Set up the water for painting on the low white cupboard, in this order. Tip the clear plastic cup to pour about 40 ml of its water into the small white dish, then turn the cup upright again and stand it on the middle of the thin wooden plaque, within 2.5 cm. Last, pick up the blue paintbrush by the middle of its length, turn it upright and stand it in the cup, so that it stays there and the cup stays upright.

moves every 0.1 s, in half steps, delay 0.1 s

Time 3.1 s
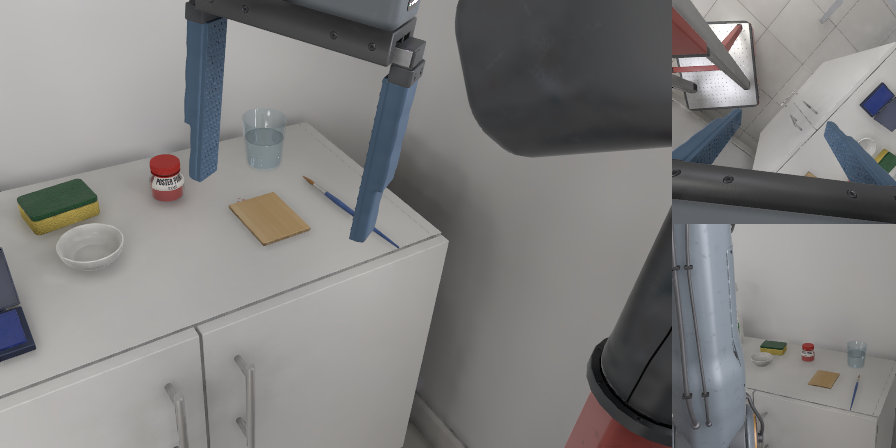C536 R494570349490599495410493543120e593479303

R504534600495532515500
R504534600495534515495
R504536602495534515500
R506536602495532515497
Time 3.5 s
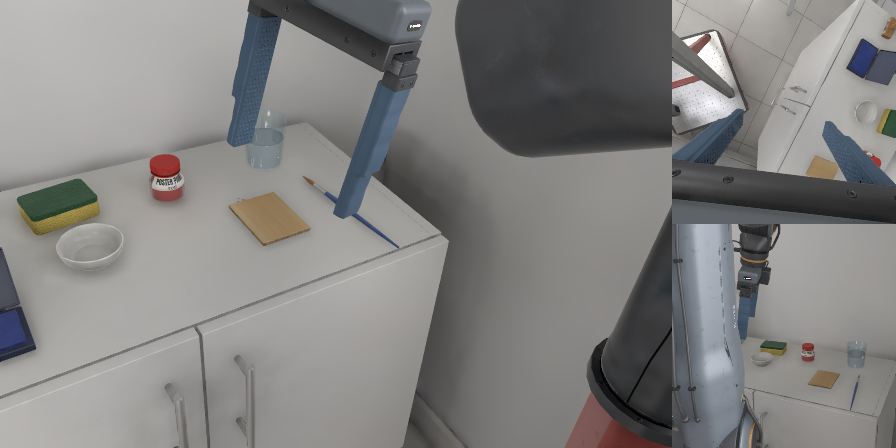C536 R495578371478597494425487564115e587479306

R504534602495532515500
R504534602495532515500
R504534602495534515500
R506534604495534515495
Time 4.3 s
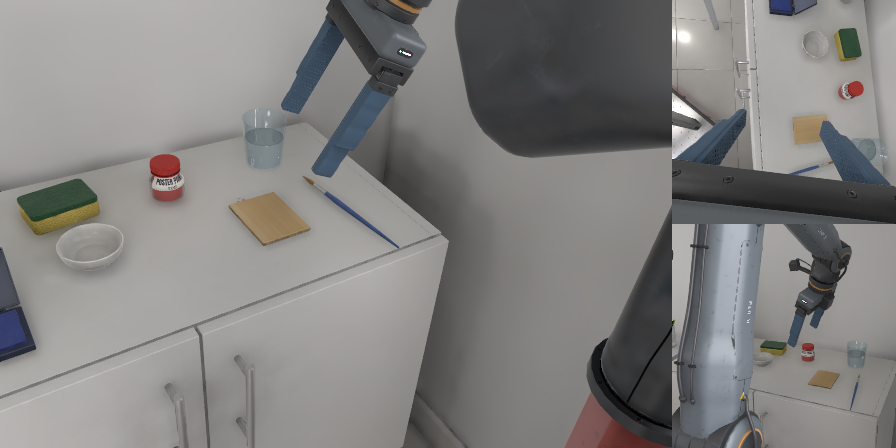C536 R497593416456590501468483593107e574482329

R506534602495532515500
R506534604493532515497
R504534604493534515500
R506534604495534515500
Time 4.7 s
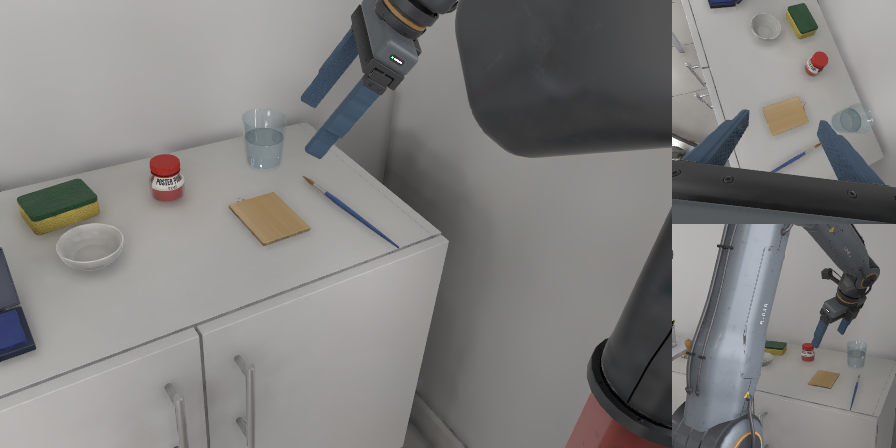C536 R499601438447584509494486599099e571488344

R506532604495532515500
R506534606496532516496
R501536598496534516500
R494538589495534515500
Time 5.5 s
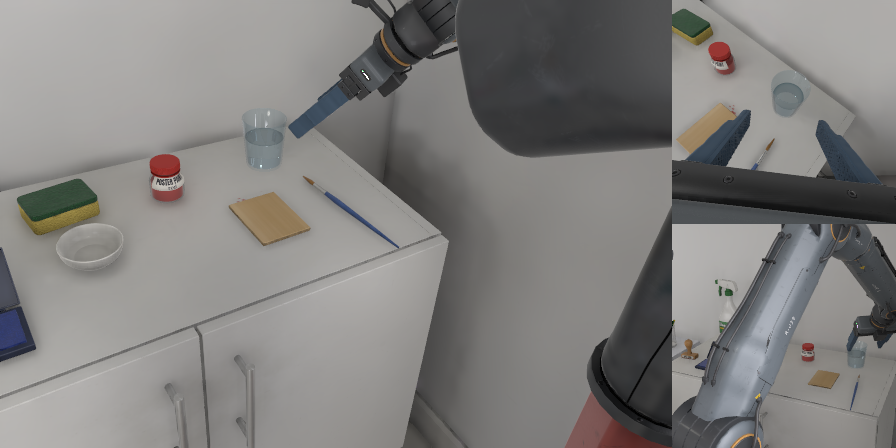C536 R497617476440574528541499591095e567504371

R489510507500508504500
hold
R498500498
R498500498
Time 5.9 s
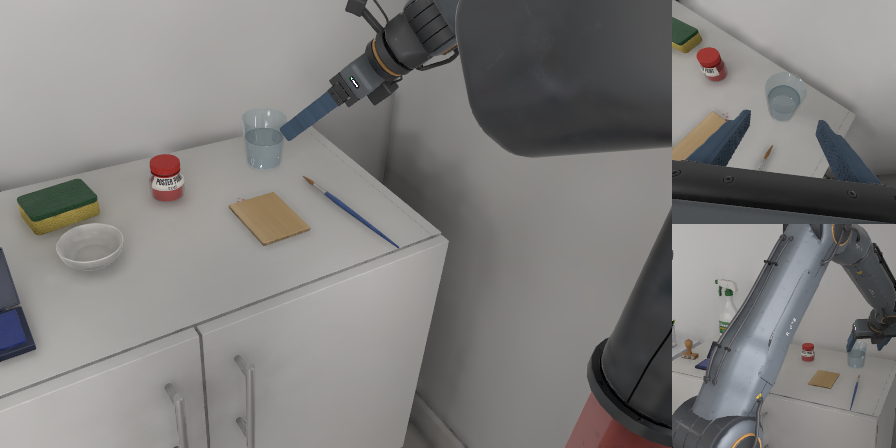C536 R495619477439573531546500589095e565506373

hold
hold
R494508503500500500497
R485518507
R471536515
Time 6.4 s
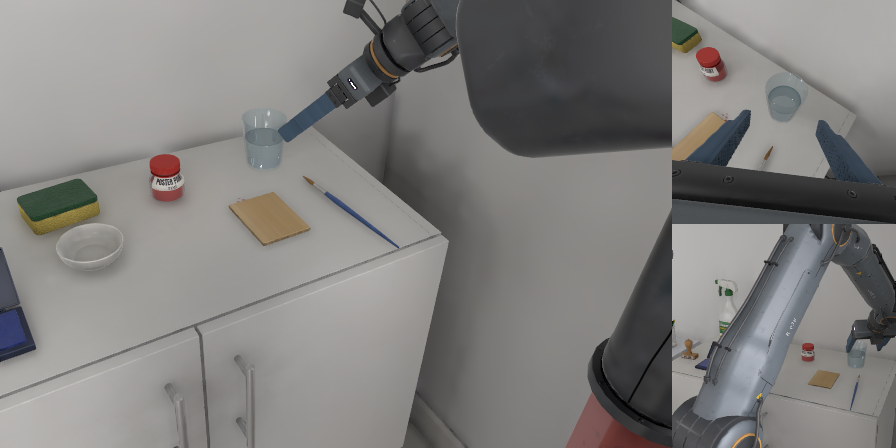C536 R494621478439573531546500589095e565506373

R462550520
R456558522500500500497
R456556522
R462550520502500500497
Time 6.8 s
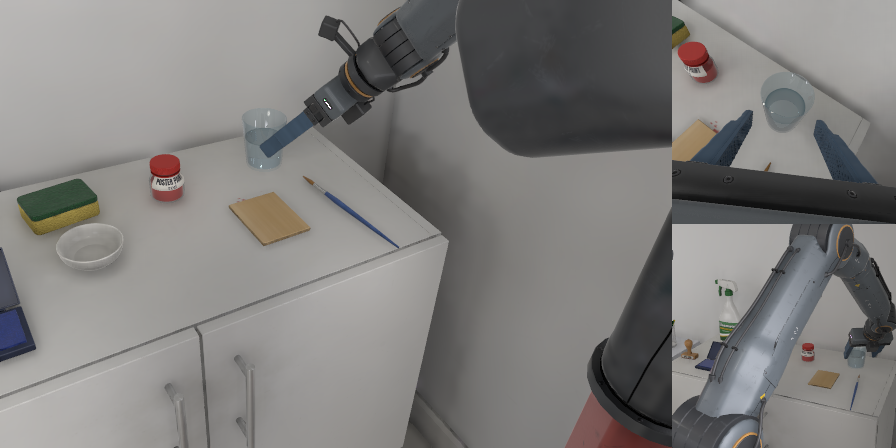C536 R484633482439573530545500589089e558517382

R471536515
R481522510500500500497
R488512505
R496506502500500502497
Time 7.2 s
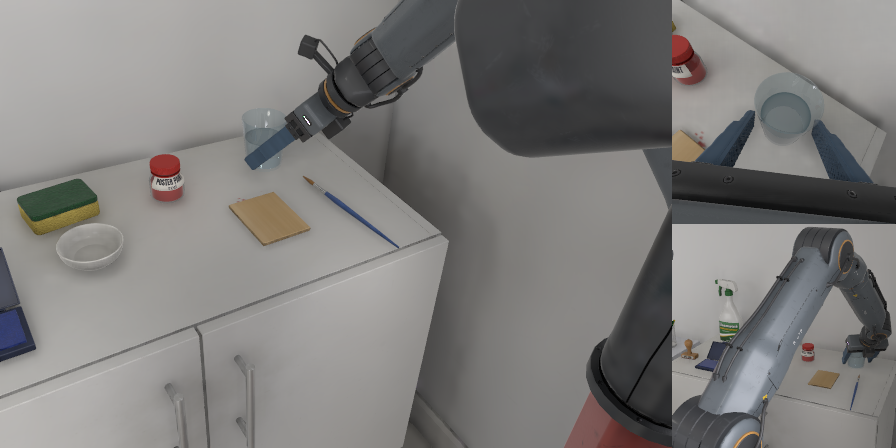C536 R480639485440574531545500589083e555522385

hold
R502498500500500500497
hold
R500498500500500500497
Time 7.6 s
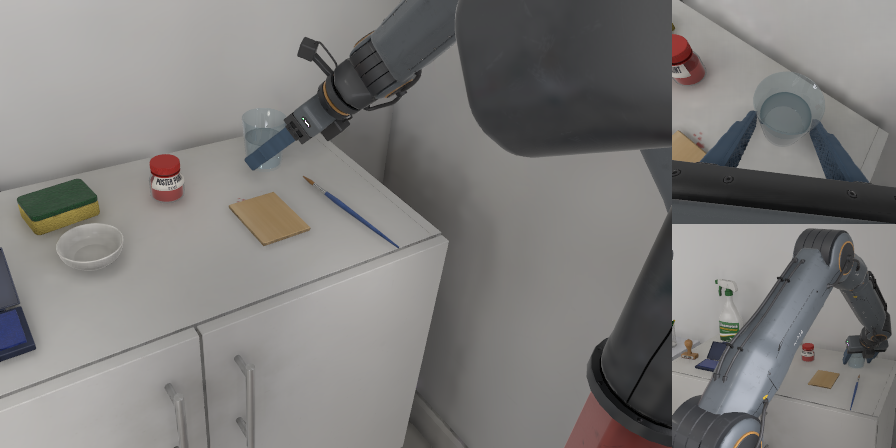C536 R479639485439573531545500589077e554523385

hold
R500500500502500500497
hold
R500500500500500500497
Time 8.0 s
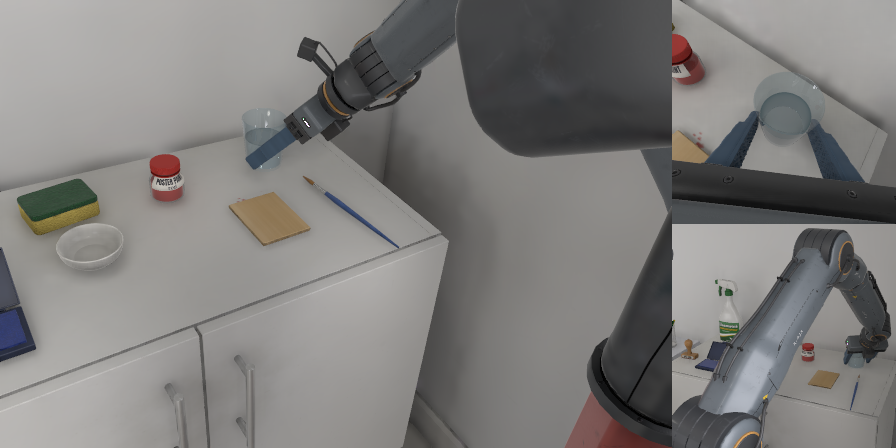C536 R479639485439573531545499589071e554523385

hold
R500498500500500500497
hold
R500498500500500500497
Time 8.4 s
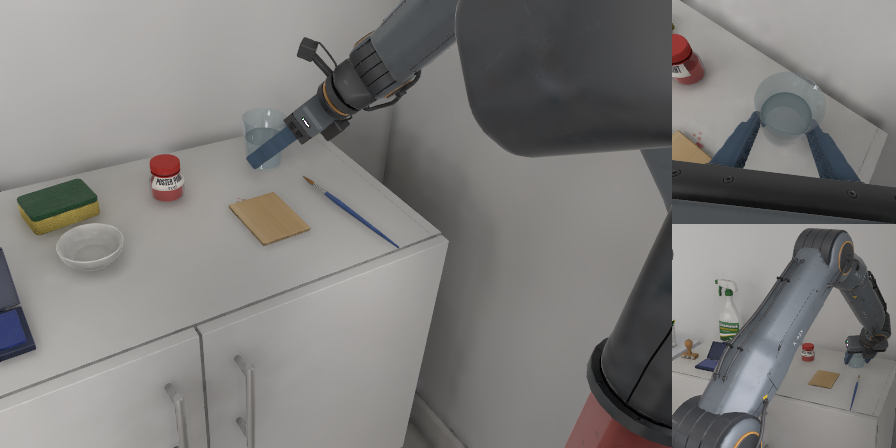C536 R479639485439573531545500589066e554523385

hold
hold
hold
hold
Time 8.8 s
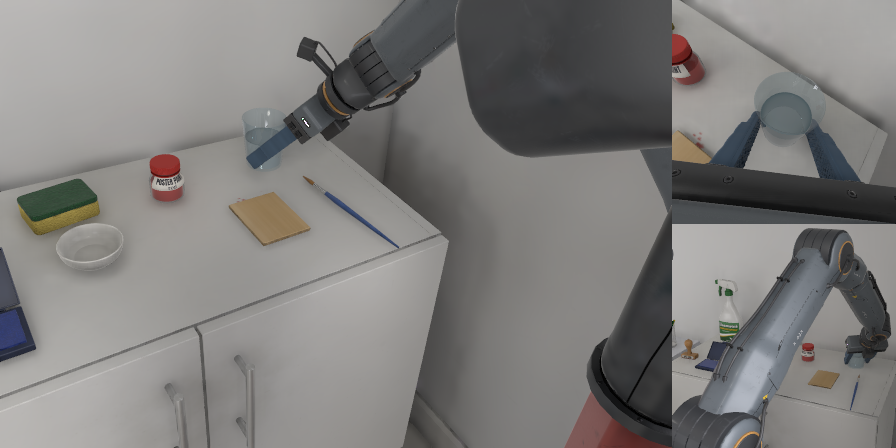C536 R479639485439573531545500589066e554523385

hold
hold
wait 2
R502492500
R500482498
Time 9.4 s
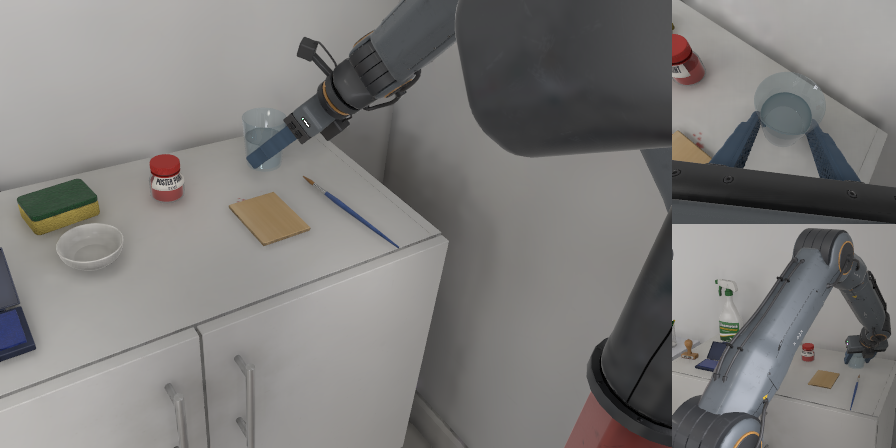C536 R479639485439573531545500589066e555522385

R495466490500496500500
R488450481500488500500
R481432470500480500500
R474424456500472500500
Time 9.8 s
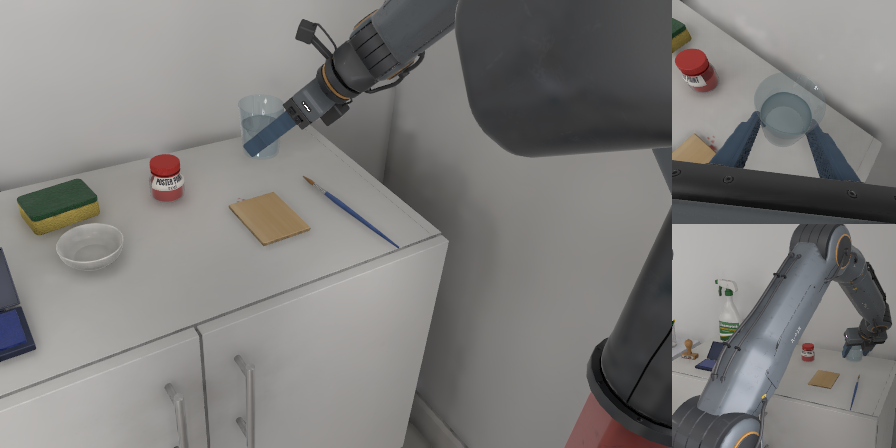C536 R477631482438573527540500592066e555519383

R464428441500466500500
R457440430500464498500
R452456420499464494500
R447476413499464492500
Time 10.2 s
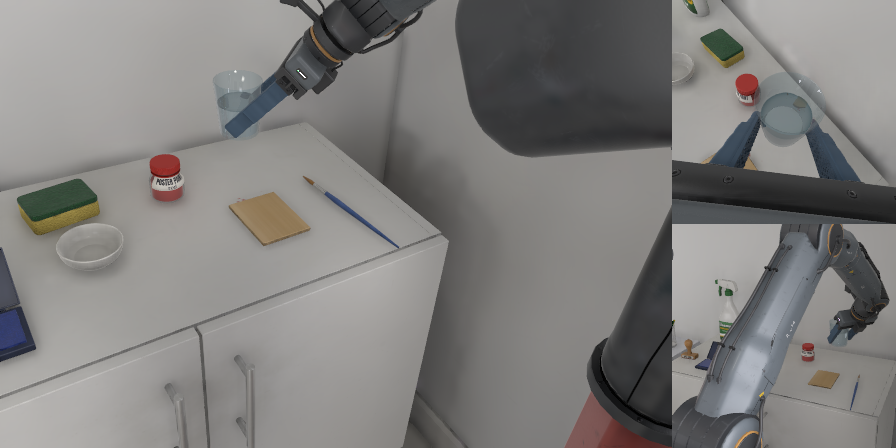C536 R469616469434574511516499599066e555513377

R450490414499466490500
R452500418501466486500
R456506422502468480500
R459510426502470478500
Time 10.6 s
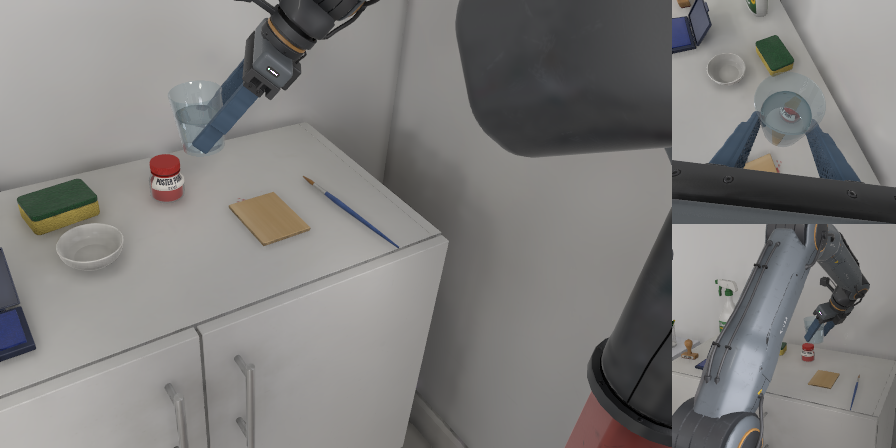C536 R458615450441580495489498599066e550511372

R464518435504472480500
R468528441504470480500
R473538446506468481500
R478544454506468483500
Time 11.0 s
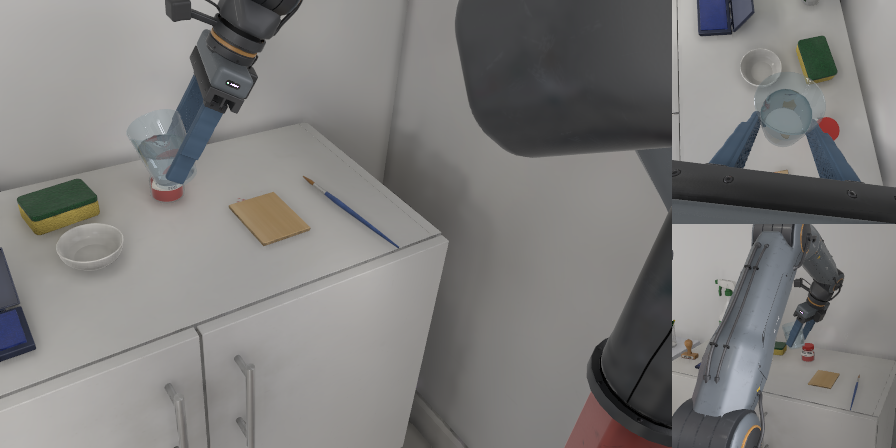C536 R451620436457589486467499594066e541513368

R480544462507472485500
R483538469505476487500
R490526477503482492500
R495516486504490496500
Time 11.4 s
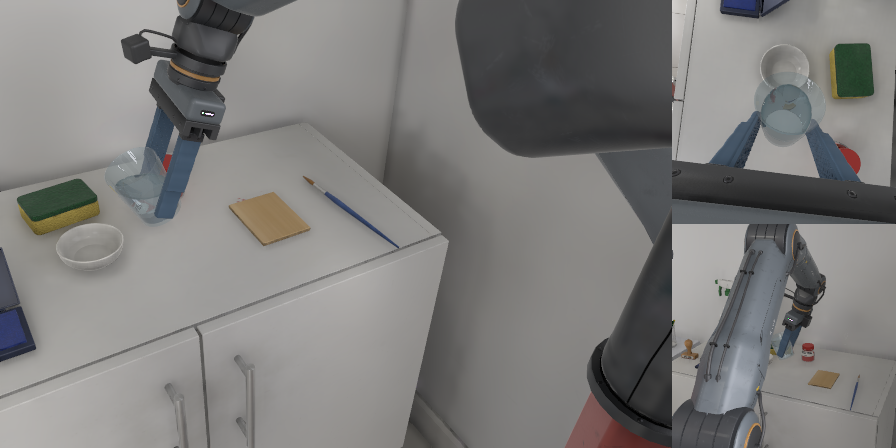C536 R447629428470594483448499585066e533518368

R497506494502496498500
hold
hold
hold
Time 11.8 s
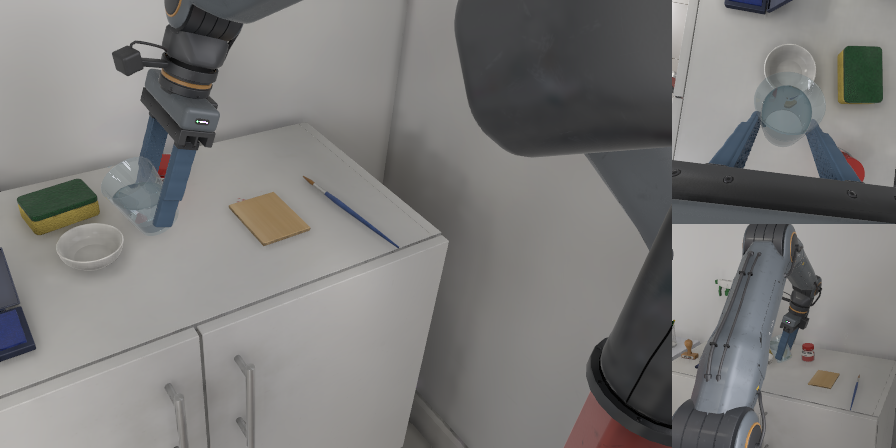C536 R446631427473595483445499584066e531520367

R500498500
hold
hold
hold
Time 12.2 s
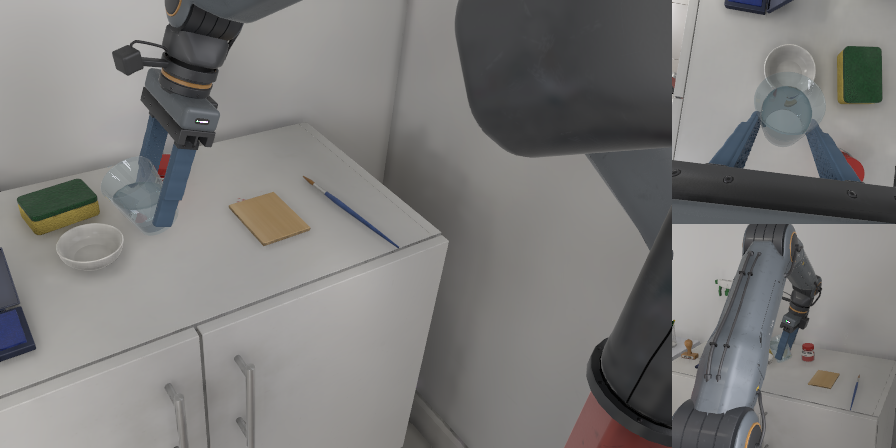C536 R446631427472595483446499584066e531520367

hold
hold
hold
hold
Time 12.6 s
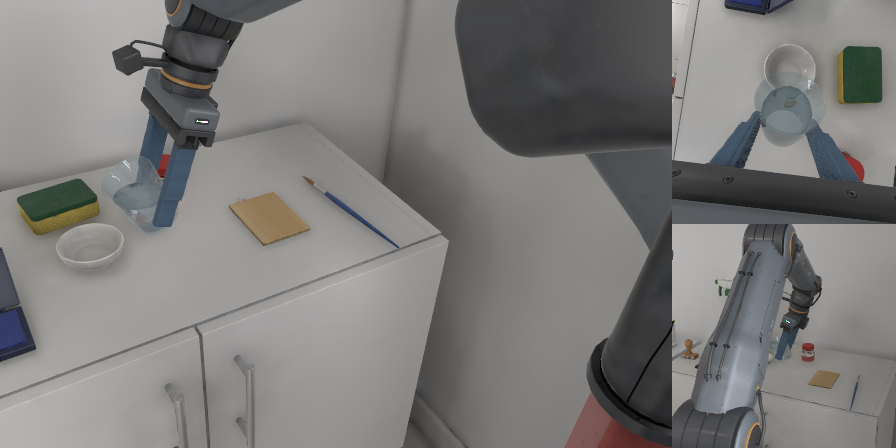C536 R446631427472595483446499584066e531520367

hold
hold
hold
hold
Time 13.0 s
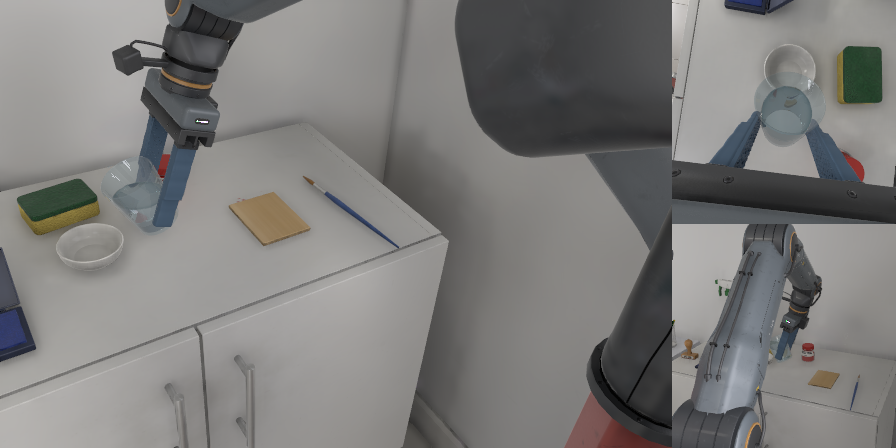C536 R446631427472595483446499584066e531520367

hold
hold
R500500500502500496500
R500502500505500491500
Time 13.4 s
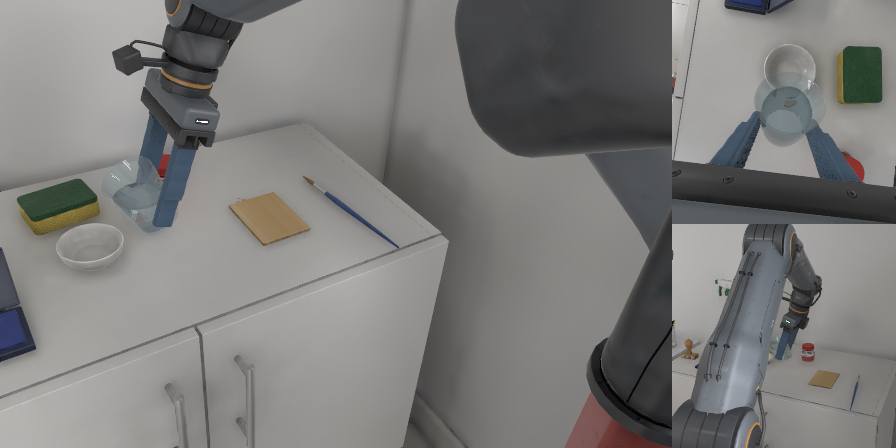C536 R446631427473595483446499584066e531520367

R500506498509500485500
R500508498514500479500
R500508498518500474500
R500506500519500472500
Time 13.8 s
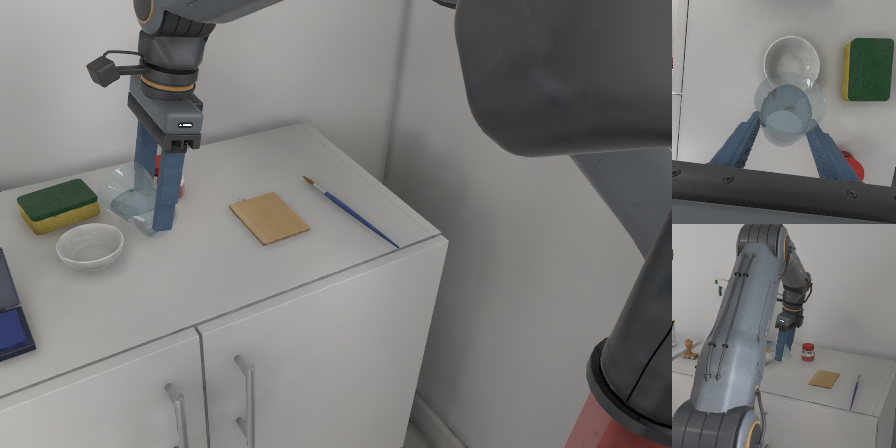C536 R446632426486599491445500584066e527521365

R502508500517500472500
R502504500516500474500
R502498502512500481500
R502498502509500487500
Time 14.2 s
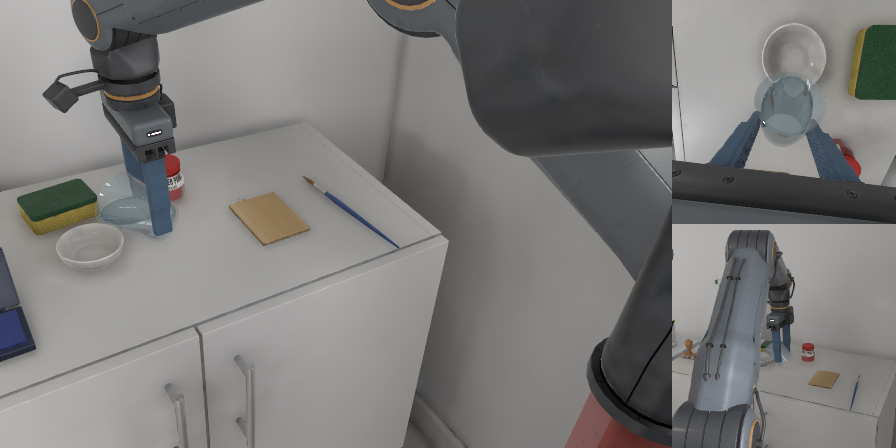C536 R446633427505600504445500584066e520525362

R502498502507500491500
R500498500505500493500
R500498498504500496500
R500498500502500496500
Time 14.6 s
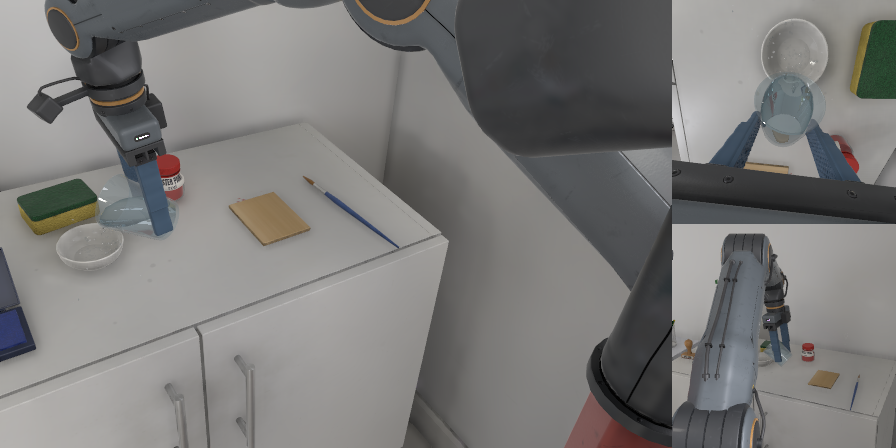C536 R447633427512599509445499584066e517527360

R500498500502500496500
R500498500
R502496498502500498500
R502498500504500496500
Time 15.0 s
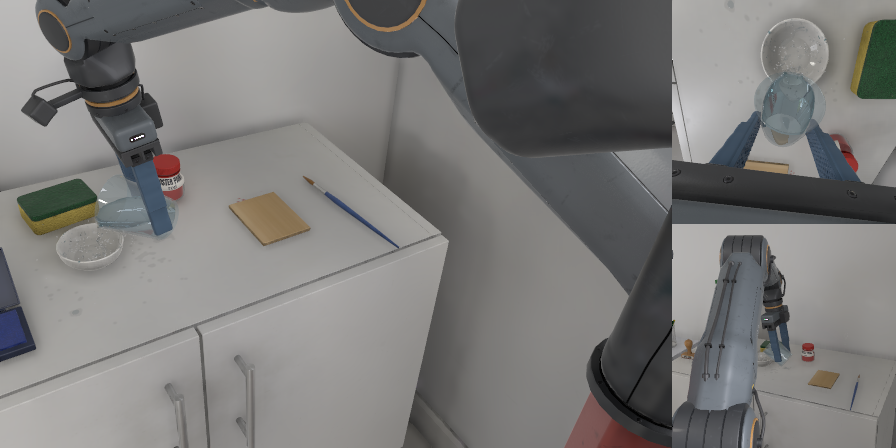C536 R447633427514599510445500584066e516528360

R500498500504500496500
R500498500502500496500
R502496502502500496500
R500496500502500496500
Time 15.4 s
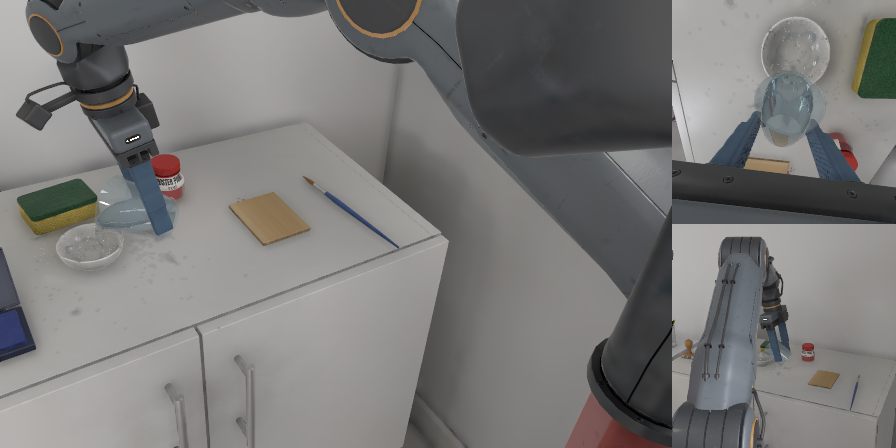C536 R447633427518598512445500584066e515528359

R500496500502500498500
R500498500504500498500
R502498500504500496500
R500498498502500496500
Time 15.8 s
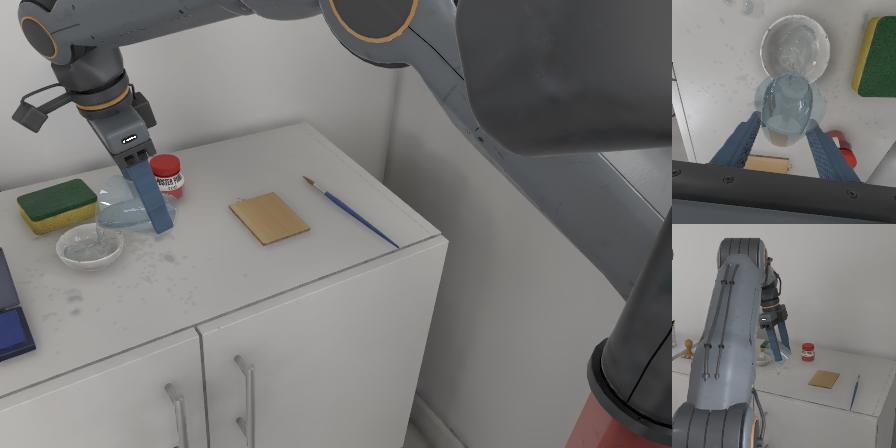C536 R447632427520597514445499584066e514529359

R500498500502500496500
R500498500504500496500
R500498500
R500496500502500496500
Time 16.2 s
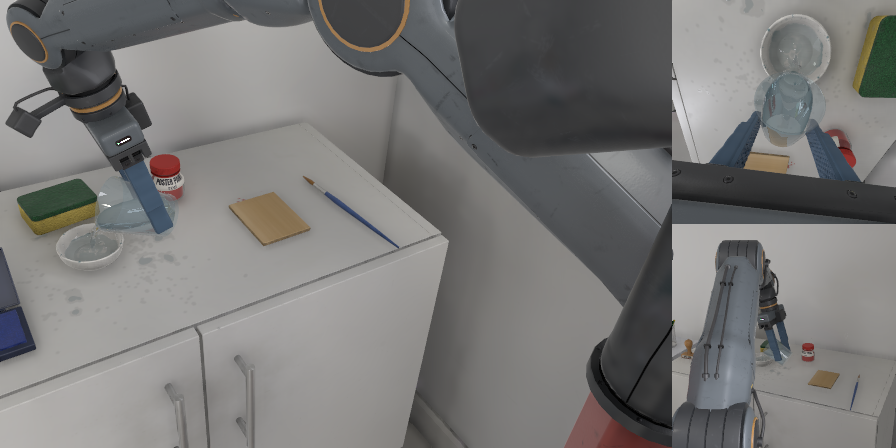C536 R447632427523596516445500584066e513530358

R500496500502500496500
R500500500502500498500
R502498500500500504500
R500502500495500509500
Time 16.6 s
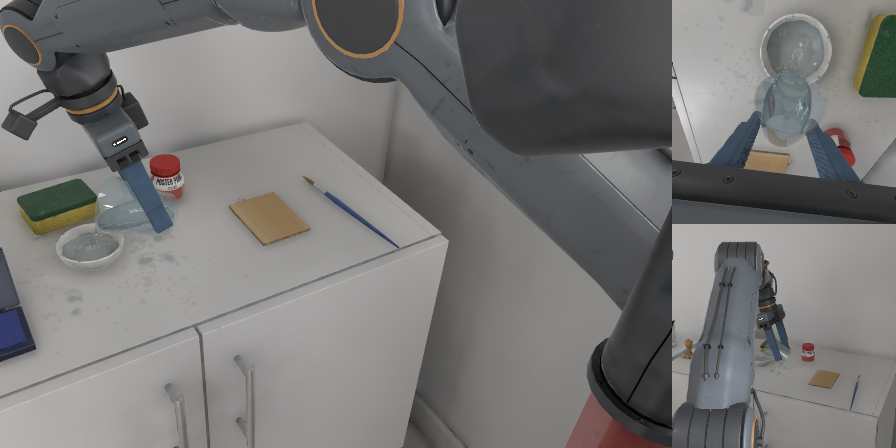C536 R447632427525595517445500584066e512531358

R500504500488500517500
R498508500484500524500
R498502498483500528500
R498500498481500532500
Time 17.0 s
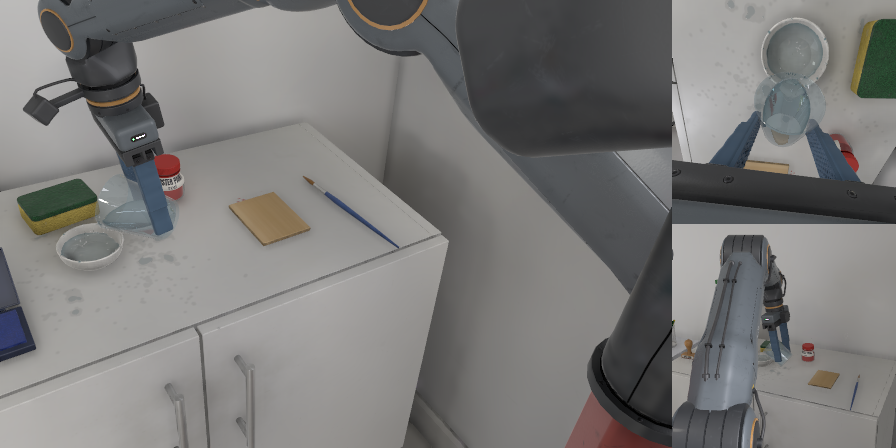C536 R447633427511599508445500584066e516527360

R506492501479500532500
R517484506479500532500
R536478517479500532500
R557474525479500532500
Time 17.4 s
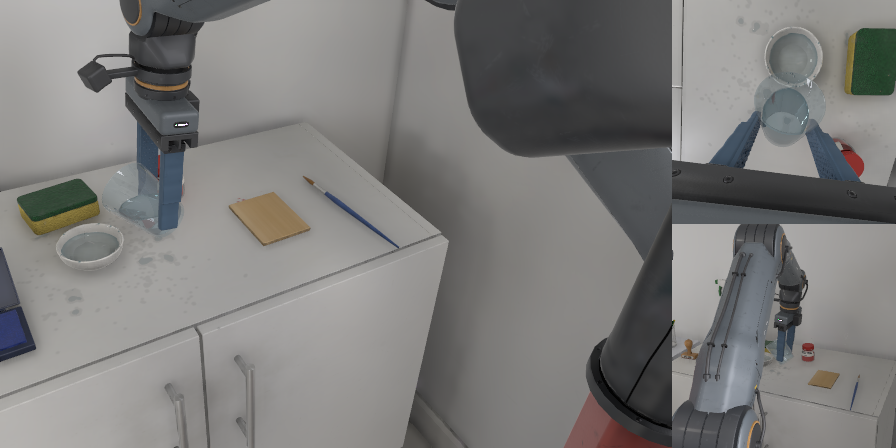C536 R449631428487599492446499584066e526521364

R573476533479498532500
R584480538479498530500
R588492540481500530500
R586502538481500530500
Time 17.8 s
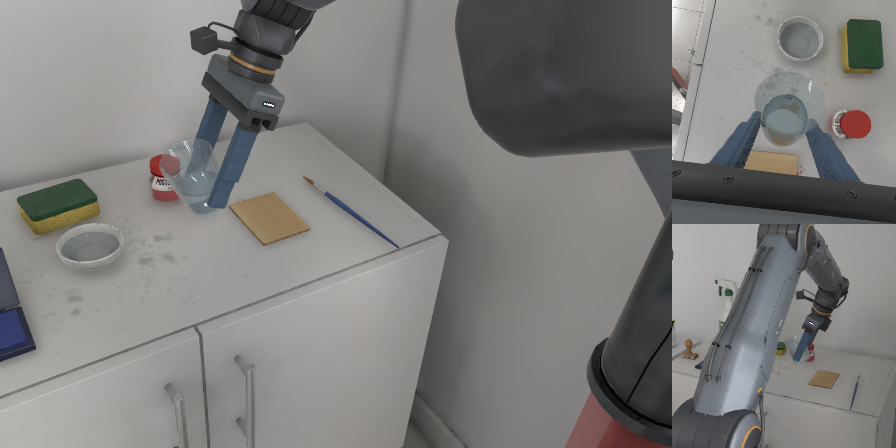C536 R465627435464591477445499584066e541515371

R578514535481500528500
R569524532482500526500
R550532521486500521500
R534538515489500515500
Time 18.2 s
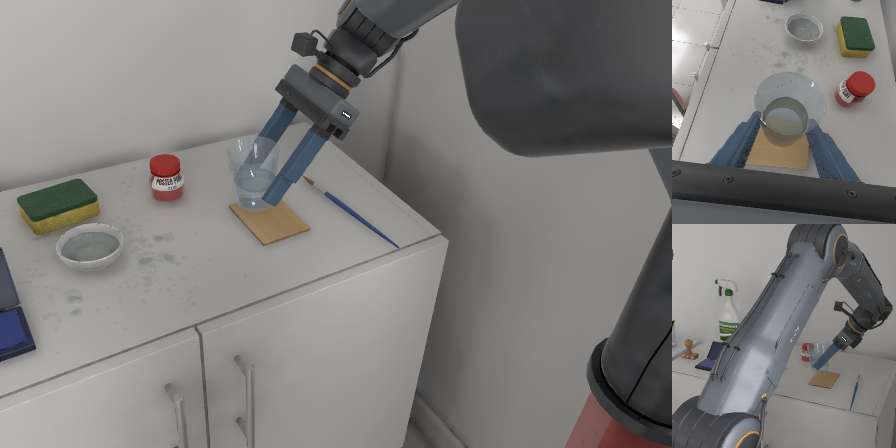C536 R482630443446577466446499584066e554519382

R517534506
R506526503
R500516500500500500500
R500508500
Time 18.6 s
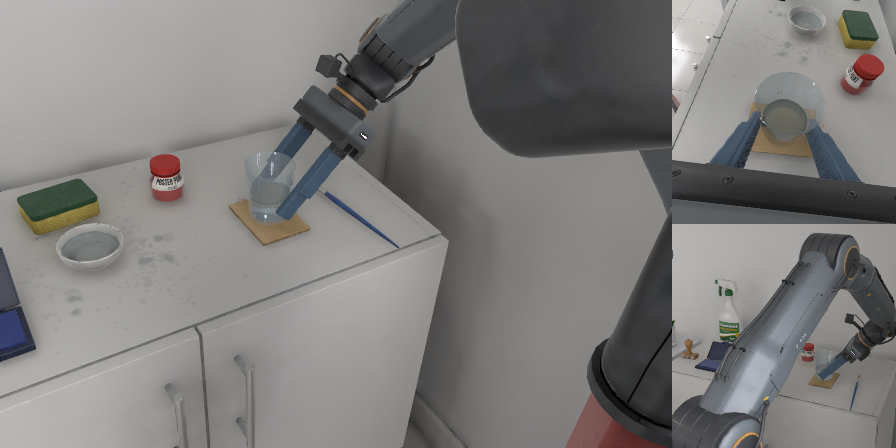C536 R485637444443573463446500584066e556525388

hold
hold
R500500500
hold
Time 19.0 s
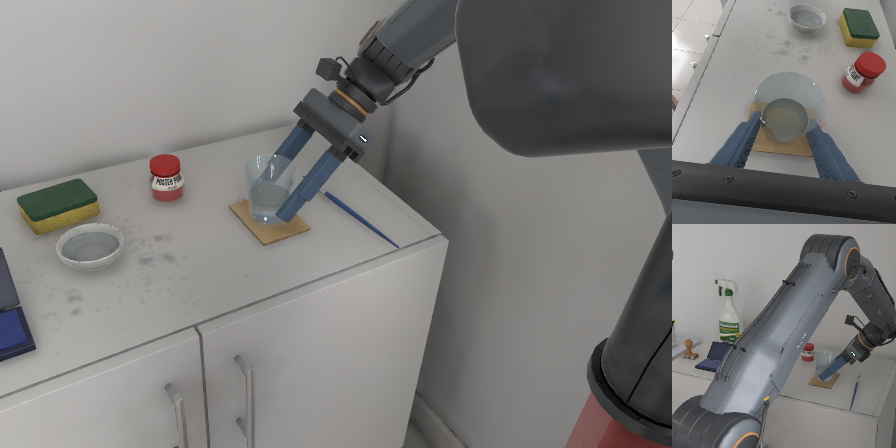C536 R485638444442573463446499584066e556526388

hold
hold
hold
hold
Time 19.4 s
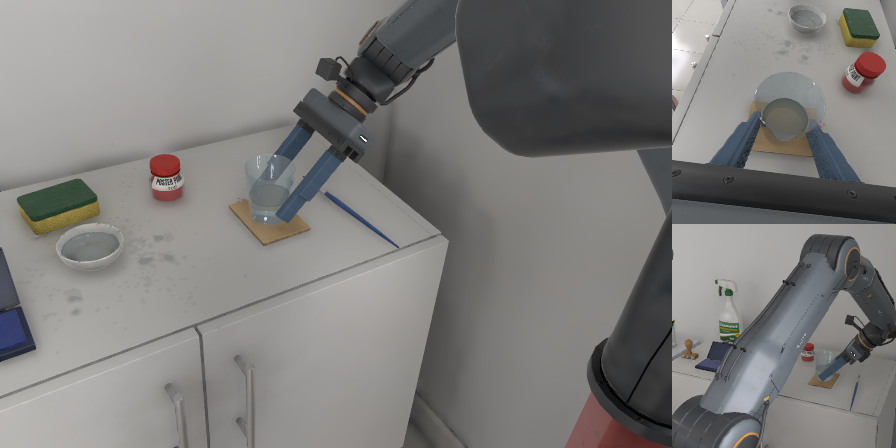C536 R485638444442573463446500584066e556526388

hold
hold
hold
hold
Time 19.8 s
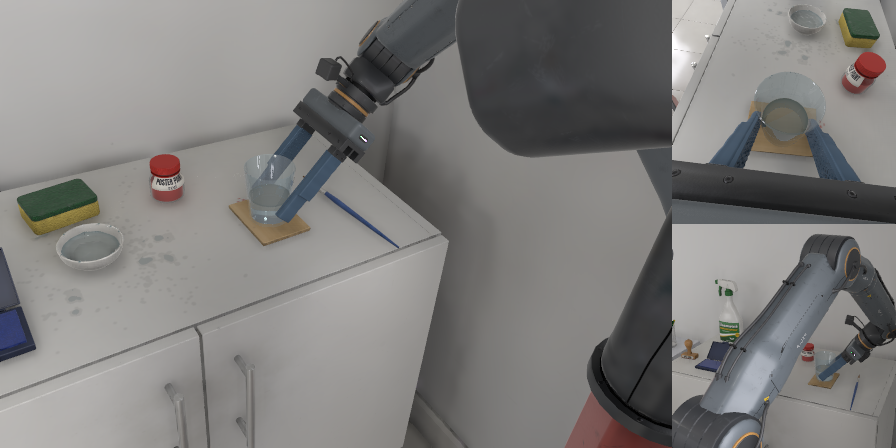C536 R485638444442573463446500584066e556526388

hold
hold
hold
hold
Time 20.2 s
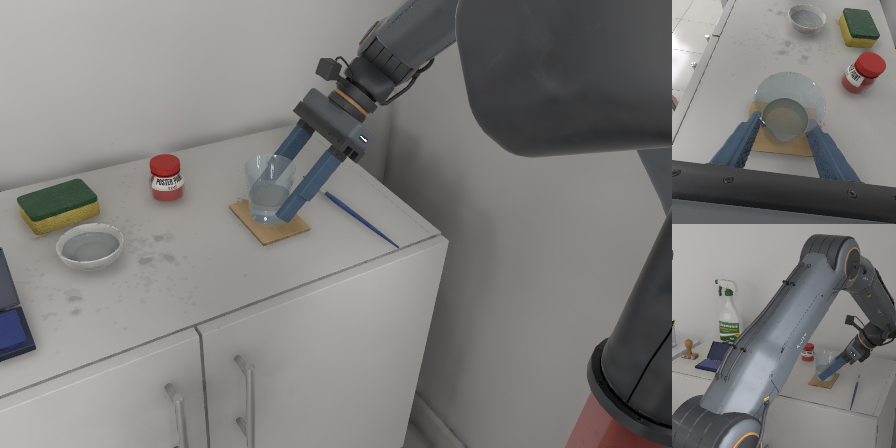C536 R485638444442573463446500584066e556526388

hold
hold
hold
hold
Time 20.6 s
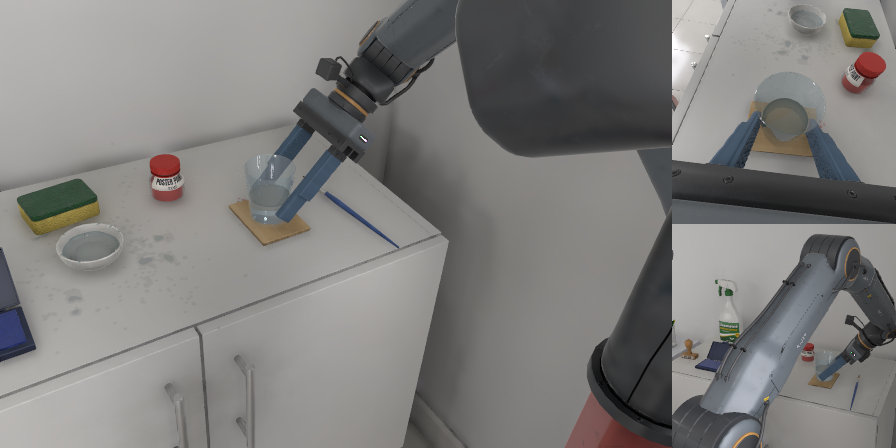C536 R485638444442573463446500584066e556526388

hold
hold
hold
hold
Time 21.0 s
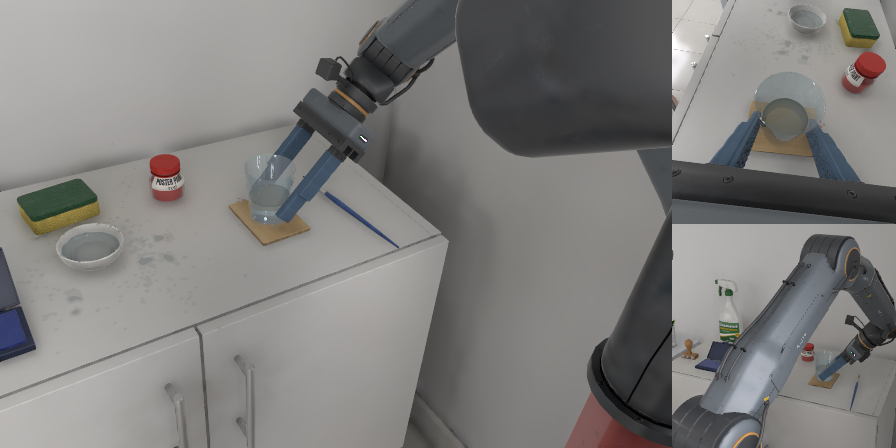C536 R485638444442573463446500584066e556526388

hold
hold
hold
hold
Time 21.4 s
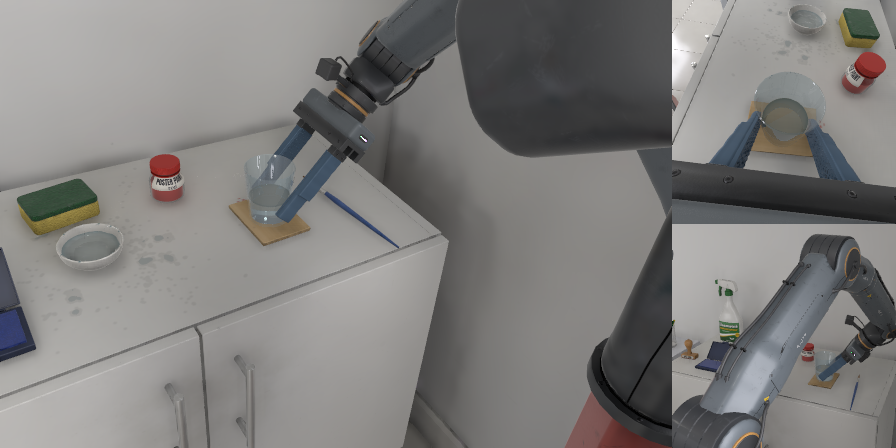C536 R485638444442573463446500584066e556526388

hold
hold
hold
hold
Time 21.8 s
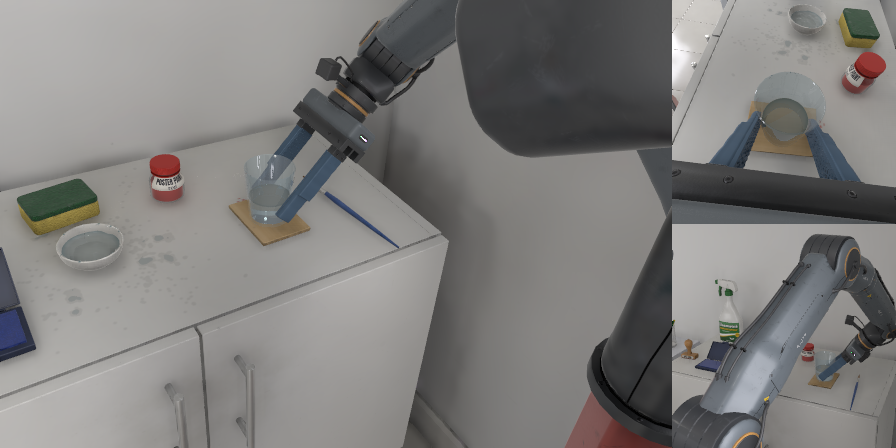C536 R485638444442573463446500584066e556526388

hold
hold
hold
hold
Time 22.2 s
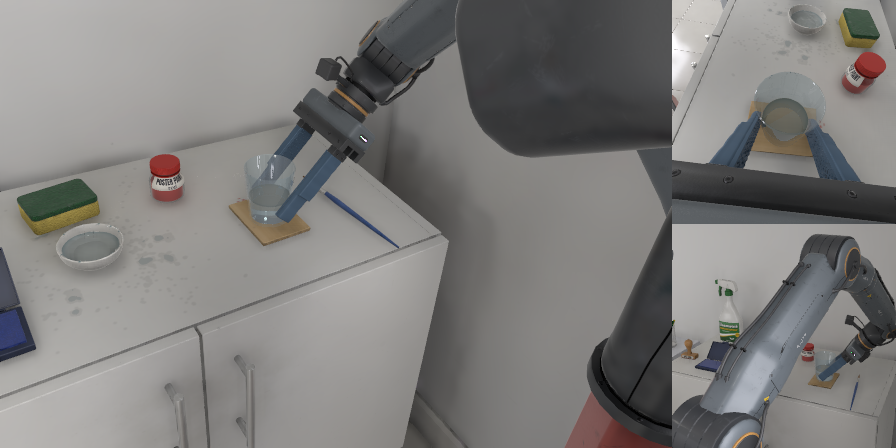C536 R485638444442573463446500584066e556526388

hold
R500500500500500500524
hold
hold
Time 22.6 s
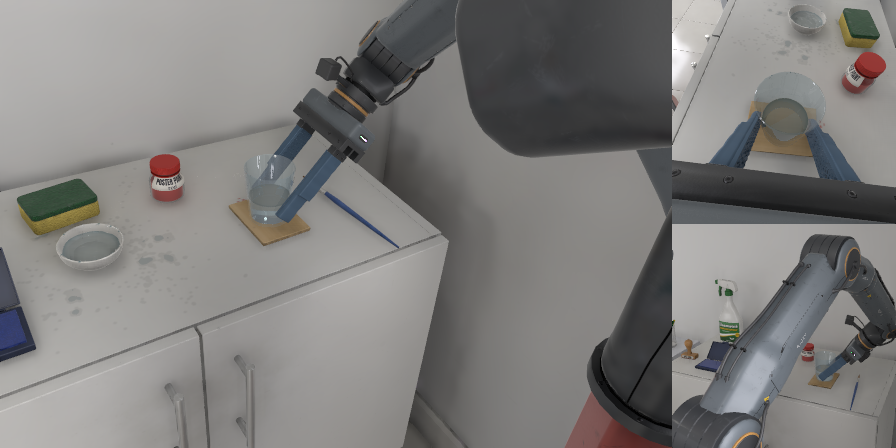C536 R485638444442573463446500584066e556526388

hold
hold
hold
hold
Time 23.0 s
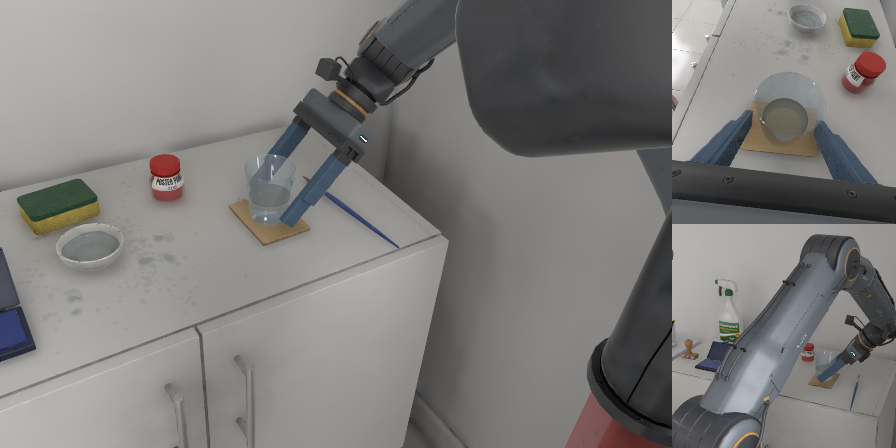C536 R485638444442573463446500584090e556526388

hold
hold
R506494503
R513484507
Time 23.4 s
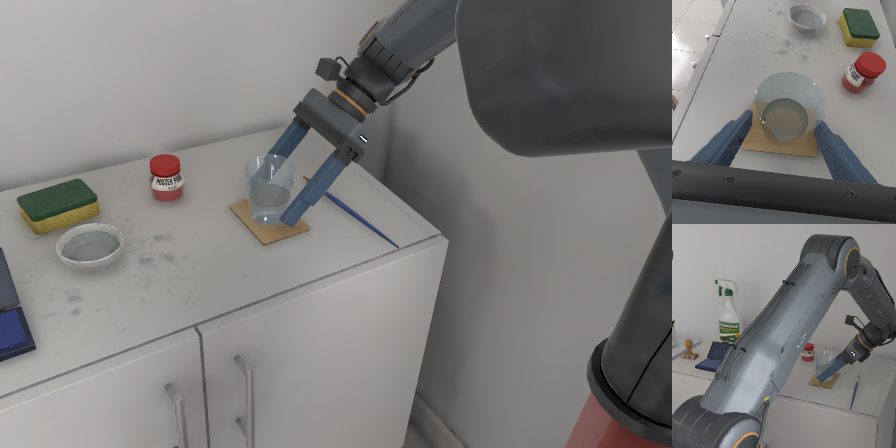C536 R485638444442573463446500584090e556526388

R526468516
R534454523
R543444526500498500500
R547444526502496500497
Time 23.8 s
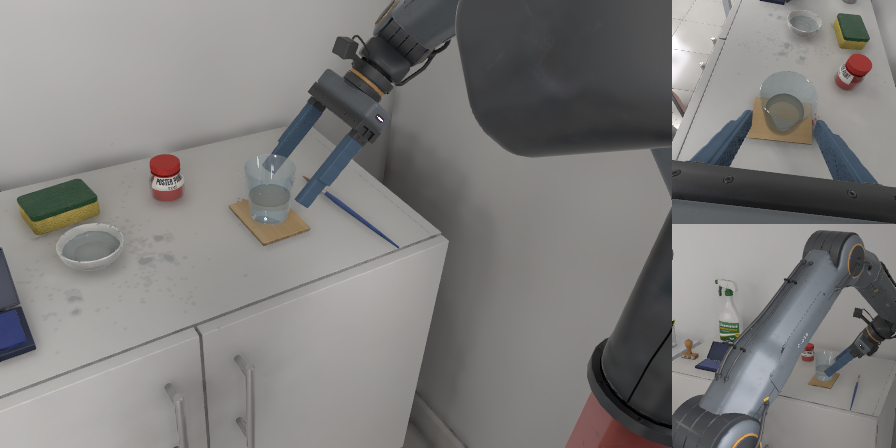C536 R491630448442573463446499584090e560524388

R542450522506490499500
R533460513508482499500
R523472506512476497500
R518482498514470497484
